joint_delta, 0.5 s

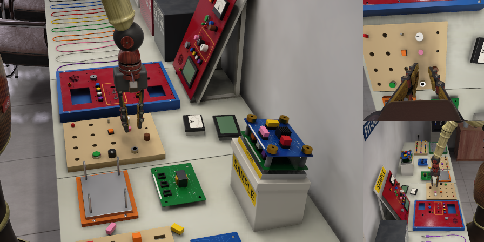R joints -3 43 22 99 2 16 -104, 564 28 900, 0 1 -100, 97 26 0, 28. Torso joints 414. Base. Camera 736 -1279 1744, -2 84 -54, 100 3 1

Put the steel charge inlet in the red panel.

R567523500471484504448500 B500500500
